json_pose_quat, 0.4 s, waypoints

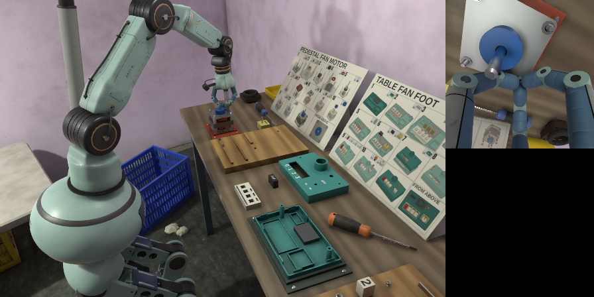R 444 312 82, 0 0 -100, 13 99 0, 5, tips 0 -10 132, 11 5 132, -8 5 132. Base. Camera 107 -934 633, 20 84 -50, 95 -29 -9
{"arm": {"position": [0.444, 0.312, 0.082], "rotation": [0.002, 0.067, 0.998, 0.000], "gripper": 0.005, "thumb": [0.000, -0.010, 0.132], "index": [0.011, 0.005, 0.132], "middle": [-0.008, 0.005, 0.132]}, "base": [0.000, 0.000, 0.000]}

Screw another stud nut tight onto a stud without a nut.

{"arm": {"position": [0.444, 0.312, 0.080], "rotation": [0.002, -0.291, 0.957, 0.001], "thumb": [0.000, -0.008, 0.132], "index": [0.009, 0.005, 0.132], "middle": [-0.007, 0.004, 0.132]}}
